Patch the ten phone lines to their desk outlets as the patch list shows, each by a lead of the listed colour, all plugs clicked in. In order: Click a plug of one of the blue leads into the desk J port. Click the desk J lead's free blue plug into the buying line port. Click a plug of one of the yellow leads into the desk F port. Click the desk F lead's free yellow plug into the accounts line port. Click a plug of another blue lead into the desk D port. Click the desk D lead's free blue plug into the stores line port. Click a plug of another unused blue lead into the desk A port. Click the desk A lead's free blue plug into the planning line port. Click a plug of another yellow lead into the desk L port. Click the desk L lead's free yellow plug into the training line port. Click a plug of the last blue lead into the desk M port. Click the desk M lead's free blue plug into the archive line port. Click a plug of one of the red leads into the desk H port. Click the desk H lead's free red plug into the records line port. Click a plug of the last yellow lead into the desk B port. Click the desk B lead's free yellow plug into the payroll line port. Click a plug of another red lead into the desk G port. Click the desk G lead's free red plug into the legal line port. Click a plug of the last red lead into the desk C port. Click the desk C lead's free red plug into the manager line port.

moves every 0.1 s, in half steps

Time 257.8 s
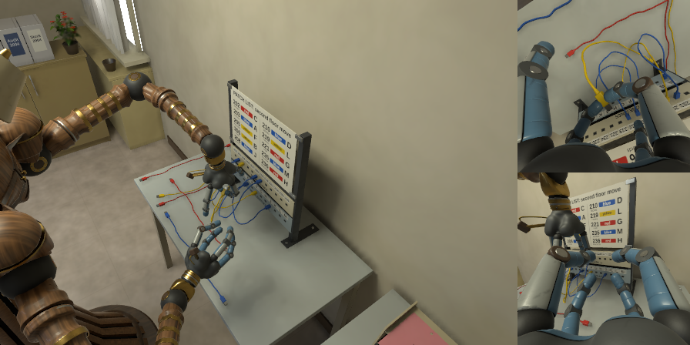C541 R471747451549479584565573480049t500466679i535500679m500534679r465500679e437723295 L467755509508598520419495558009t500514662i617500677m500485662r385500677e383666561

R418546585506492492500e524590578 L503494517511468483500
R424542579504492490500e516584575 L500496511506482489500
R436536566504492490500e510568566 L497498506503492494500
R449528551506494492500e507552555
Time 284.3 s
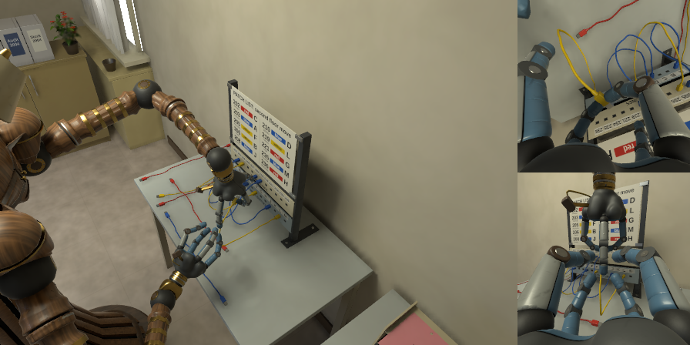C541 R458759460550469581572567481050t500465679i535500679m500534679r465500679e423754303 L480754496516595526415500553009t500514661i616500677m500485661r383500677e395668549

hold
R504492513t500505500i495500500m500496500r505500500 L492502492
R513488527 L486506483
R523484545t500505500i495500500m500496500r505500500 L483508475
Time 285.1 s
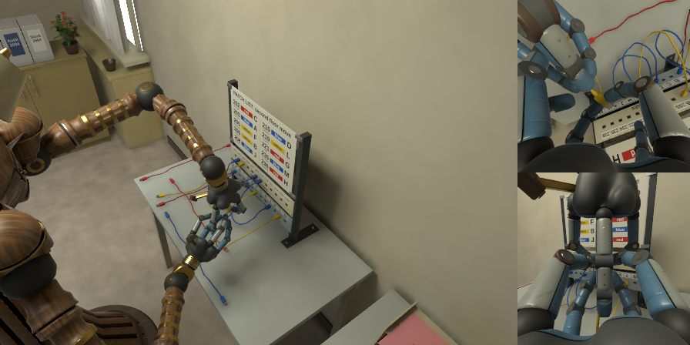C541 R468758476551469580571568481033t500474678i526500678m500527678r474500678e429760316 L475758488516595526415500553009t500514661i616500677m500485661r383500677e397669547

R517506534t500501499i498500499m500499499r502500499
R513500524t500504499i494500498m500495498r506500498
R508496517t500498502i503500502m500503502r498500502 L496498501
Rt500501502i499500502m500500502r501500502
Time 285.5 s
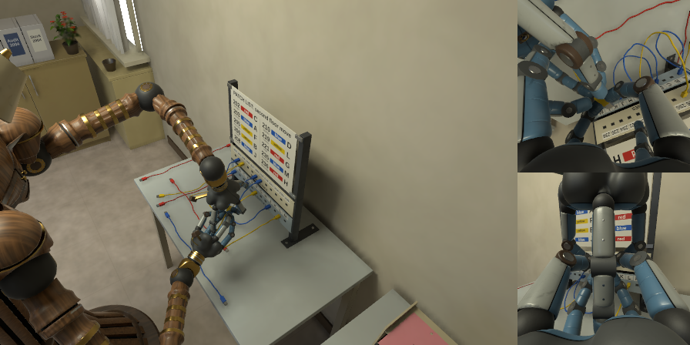C541 R471758481551469580571568481029t500476678i523500677m500524677r478500678e431762322 L475758488516595526415500553009t500514661i616500677m500485661r383500677e397669547

R497496503t500502501m500500502r501500502
R496498501t500505500i497500501m500497501r504500501
Rt500505500i495500500m500496500r505500500
Rt500505500i495500500m500495500r506500500
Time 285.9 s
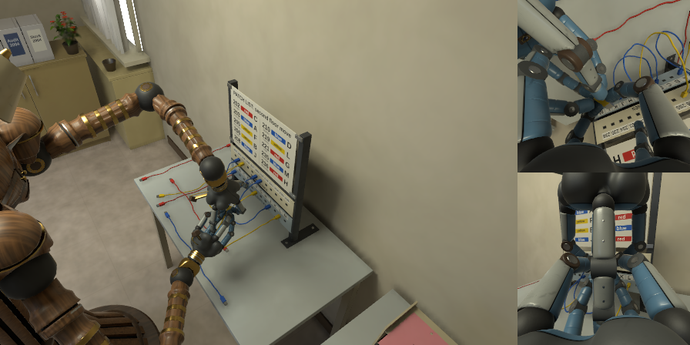C541 R471758481551469580571568481021t500482679i519500679m500522679r481500679e431763322 L475758488516595526415500553009t500514661i616500677m500485661r383500677e397669547

Rt500505500i494500500m500495500r506500500
Rt500505500i495500500m500495500r501500499
Rt500501500m500495500
Rt500499500i499500499m500495500
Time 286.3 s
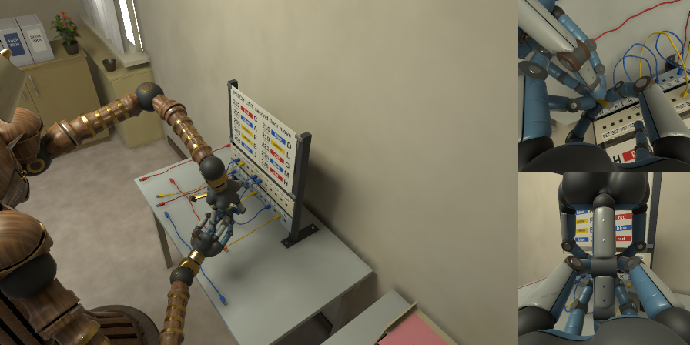C541 R471758481551469580571568481013t500485679i516500680m499517680r483500679e431763322 L475758488516595526415500553009t500514661i616500677m500485661r383500677e397669547

Rt500505497i493500496m500495497r508500497
Rt500508496i491500495m501493495r510500496
Rt500507497
Ri494500497r506500497
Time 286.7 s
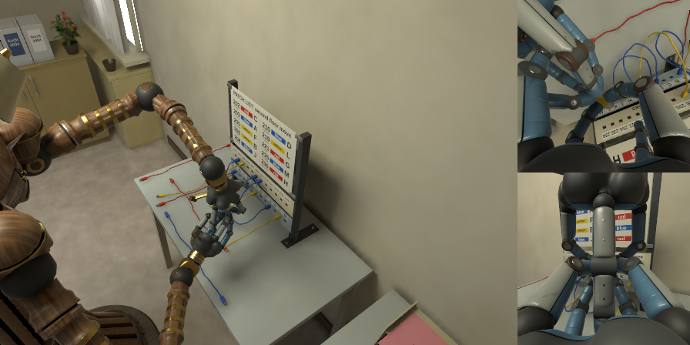C541 R470758481551469580571568481004t500489677i512500677m500513677r488500677e430762322 L475758488516595526415500553010t500514661i616500677m500485661r383500677e397669547

Rt500503498i493500496m500495497r507500496 L497498500497500500500
Rt500504498i492500496m500494497r508500496 L497498500489500506500
Ri491500495m500493496r509500495 L497498500477500514500
Rt500505497i490500494m500492495r510500494 L499500501466500520500
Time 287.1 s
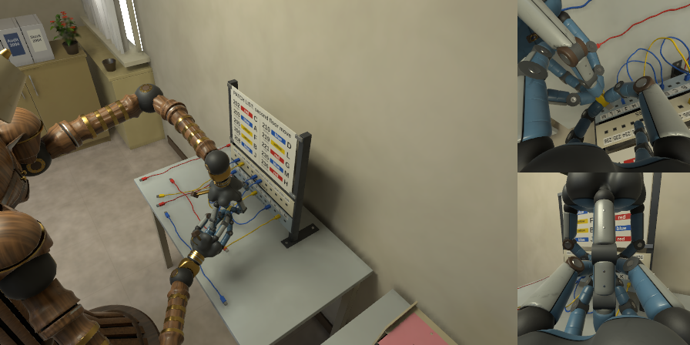C541 R470758481551469580571568481004t500490677i511500677m500513677r488500677e431762322 L475758487509599515415500553010t500514661i616500677m500485661r383500677e396672550

Rt500506497i489500494m500490495r511500494 L497500503460500523500t500494496m500509494r501500500e486546525
Rt500506496i487500493m500489494r513500493 L497500503466500520500t500498499m500503498
Rt500507496i486500492m500488493r514500492 L497498500473500516500t500501500m501500500r499500500
Rt500508495i485500491m500487492r515500491 L496498499483500508500t500501500m500499500r499500500
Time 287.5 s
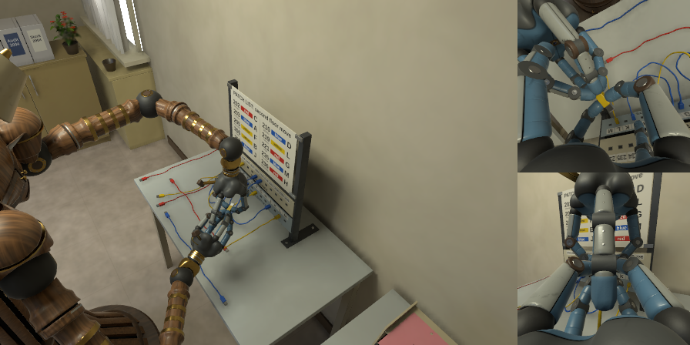C541 R471758481551469580571568481003t500491677i511500677m500513677r488500677e431762322 L474758487495599491415500553012t500516662i616500677m499484662r383500677e393680554

Rm500486492 L497496500493500504500t500502500m500498500
Rt500507496i487500492m500488493r513500492 L499484501t500502499m500498499
L499470501t500502499m500498499
L500444506i502500499r498500499
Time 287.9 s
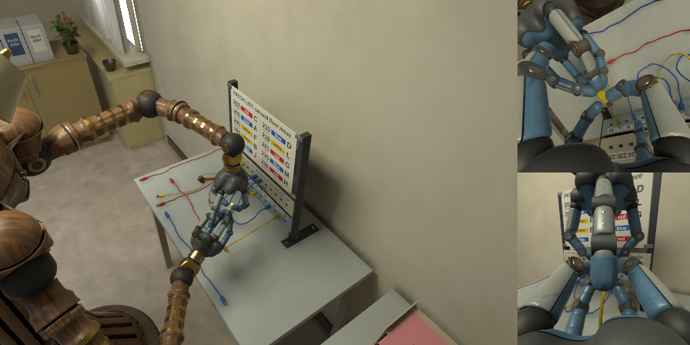C541 R471758481551469580571568481003t500491677i511500677m500513677r488500677e431762322 L474754487493599489415500553016t500518661i616500677m499482661r383500677e393681554

L494426514500496500500t500501501i515500492m501498501r485500491e493462501
L467446541500488500500t500501502i521500489r483500490e466464528
L442480569503478500500t500501502i520500488m500498502r484500490
L426512588503472500500t500501501i514500489m500499501r485500489
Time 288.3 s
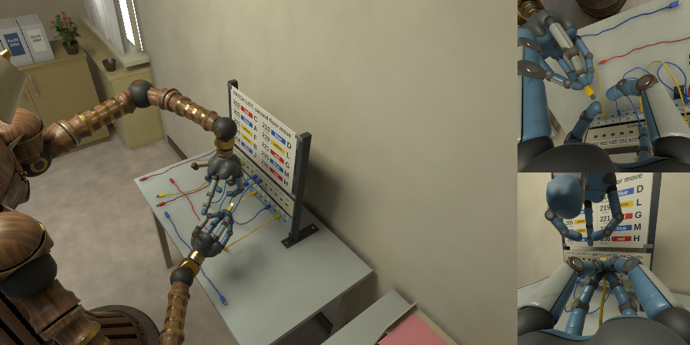C541 R471758481551469580571568481003t500491677i511500677m500513677r488500677e431763322 L467744498495599490410500543020t500519663i638500665m500480662r365500666e385674561

L419530592503472500500i506500495r488500491e418510568
L418538590503472503500i505500496e409508565
R499498501 L419536589503470503500i505500496r496500497e408508558
R504496510497504503500 L419536589503470503500i505500496e409512551
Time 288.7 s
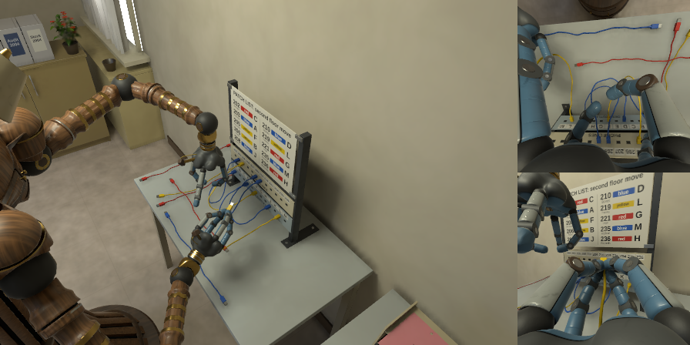C541 R471758482551470580571568480003t500491677i511500677m500513677r488500677e431763322 L450753518497600492402499521020t500520663i642500661m500480662r355500658e365675576

R511492525494510506500 L419536589503470500500i504500496e407510545
R520488551490518507500e510524564 L421536588503472500500r499500499e405512538
R528484571486524511500t500508495i485500491m500486492r516500491e521528592 L424534585504472501500i504500497e411514533
R530486578484526516500t500510494i483500489m500484490r518500489e504542609 L432530574503476503500r498500498e422512524
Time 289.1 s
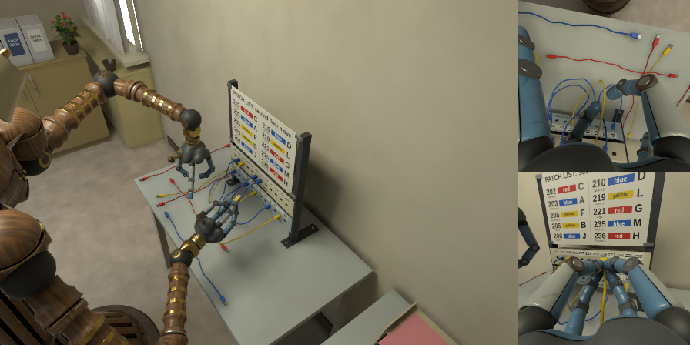C541 R476756492562478576564570468003t500491677i511500677m500513677r488500677e433767334 L435760536499600493400499502020t500520663i643500660m500480662r356500659e343677586

R530490575484526516500t500511493i481500488m500482489r520500488e479558617 L442526564501480501500i503500497e434508518
R530492572486526514500e463562624 L445524558503480500500e438506514
R527506569487522513500e452558622 L442524561504478501500r497500497e435508511
R523522565490518510500i480500487e453546612 L439526566504476501500e431510510
